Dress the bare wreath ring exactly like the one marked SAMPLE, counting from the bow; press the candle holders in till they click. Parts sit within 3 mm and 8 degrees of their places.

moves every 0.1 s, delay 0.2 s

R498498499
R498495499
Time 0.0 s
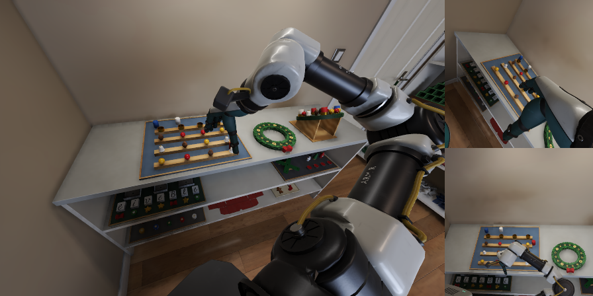C542 R503566334500600500433500574096t515488623i521606624m504606625r487607622l472604602e595538312

R498488498e502487496
R498480498501500500500e504470491
R498472497e504459488
R498470498e503453486
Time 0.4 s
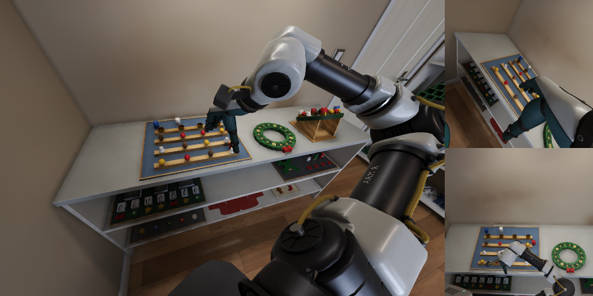C542 R502565334500600500433500574096t515488623i521606624m504606625r487607622l472604602e595538311

R497472499e502460490
R497475500e501468495
R497476500e501471497
R497475500e501470496
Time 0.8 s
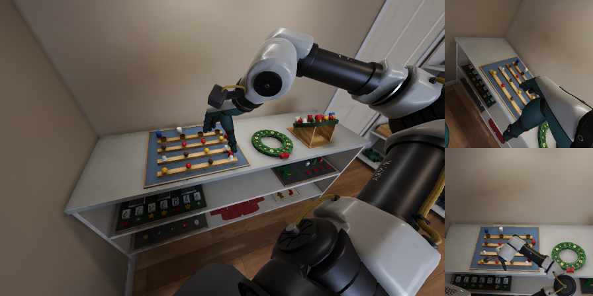C540 R499565337500600501433499574096t515488623i521606624m504606625r487607622l472604602e594528309

R497476499e501472497
R497477499e500474498
R497481499e501479501
R497487500e501487505
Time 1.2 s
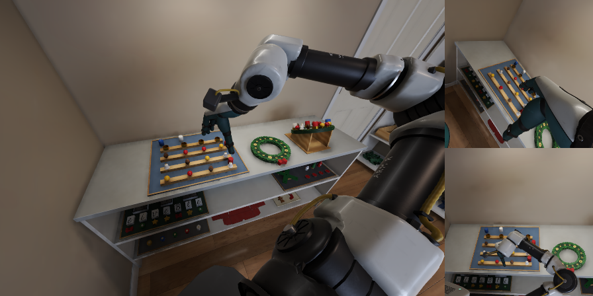C539 R497566340500600501433499574096t515488623i521606624m504606625r487607622l472604602e591524309

R498495500499500500500
hold
hold
hold
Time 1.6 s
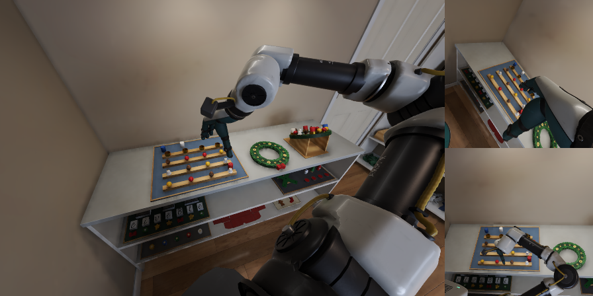C538 R495569342500600500433500574096t515488623i521606624m504606625r487607622l472604602e590524311

hold
hold
hold
Ri501500500m501500500r500484501l500495502
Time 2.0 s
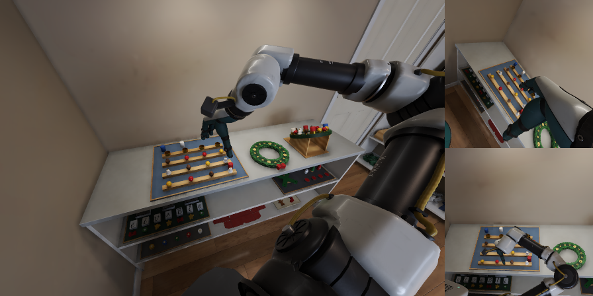C539 R495569341500600500433500574096t515488623i521606624m504606625r487607622l472604602e590524311

Ri502500500r500456492l502471507
Ri502500500m502500500r502438465l506442491
Rr503454448l507442463
Rl505469455
